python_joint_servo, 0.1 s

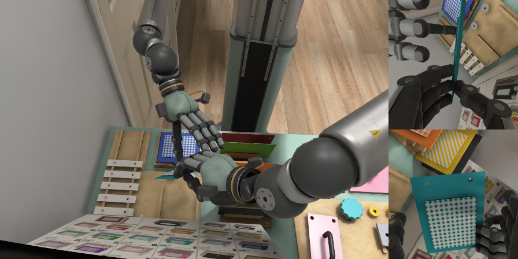R joints -24 17 -5 121 -34 -28 -7, 456 -101 194, 67 53 -51, 12 60 79, 126, tips 0 -76 145, 23 74 146, 0 74 146, -23 75 146. L joints 73 16 -94 65 -51 32 5, 540 -91 240, -27 -70 -66, 63 39 -67, 0, tips 0 8 144, 23 -6 146, 0 -6 146, -23 -6 146. Torso joints 913. Base. Camera 793 0 783, -55 -17 -82, -26 96 -2
right.servo_j([-0.413, 0.298, -0.082, 2.113, -0.602, -0.496, -0.121])
right.gripper.move(0.126)
right.move_thumb(0.000, -0.076, 0.145)
right.move_index(0.023, 0.074, 0.146)
right.move_middle(0.000, 0.074, 0.146)
right.move_ring(-0.023, 0.075, 0.146)
left.servo_j([1.277, 0.273, -1.639, 1.139, -0.897, 0.553, 0.095])
left.gripper.move(0.000)
left.move_thumb(0.000, 0.008, 0.144)
left.move_index(0.023, -0.006, 0.146)
left.move_middle(0.000, -0.006, 0.146)
left.move_ring(-0.023, -0.006, 0.146)
torso.move(0.913)
base.move(0.000, 0.000, 0.000)

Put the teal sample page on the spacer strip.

right.servo_j([-0.407, 0.292, -0.088, 2.105, -0.597, -0.499, -0.125])
right.move_middle(0.000, 0.074, 0.147)
left.servo_j([1.277, 0.276, -1.638, 1.143, -0.898, 0.550, 0.097])
left.move_thumb(0.000, -0.005, 0.137)
left.move_index(0.023, 0.001, 0.143)
left.move_middle(0.000, 0.003, 0.142)
left.move_ring(-0.023, 0.001, 0.143)
